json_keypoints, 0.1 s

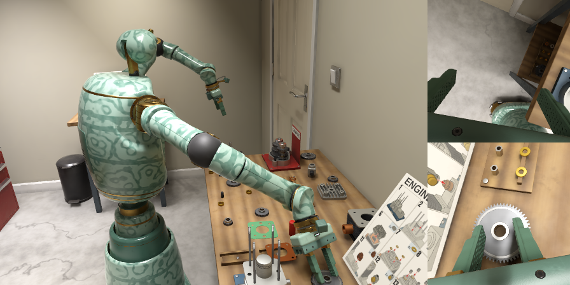R 359 -781 26, 3 -58 -81, -100 -5 0, 38. L 549 234 199, 26 -6 -96, -20 -98 0, 110. Base. Camera -164 -1302 691, 37 85 -37, 91 -42 -6
{"right": {"points": [355.3, -711.3, 123.1, 387.9, -779.7, 25.7, 330.0, -782.4, 25.4]}, "left": {"points": [517.5, 241.1, 315.0, 536.1, 170.4, 199.8, 562.1, 297.8, 199.2]}, "base": [0.0, 0.0, 0.000]}

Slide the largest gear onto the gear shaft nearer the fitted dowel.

{"right": {"points": [354.1, -711.2, 123.5, 368.5, -780.6, 26.1, 348.5, -781.6, 25.9]}, "left": {"points": [517.4, 241.5, 315.0, 536.0, 170.7, 199.7, 562.0, 298.1, 199.1]}, "base": [0.0, -0.1, 0.000]}
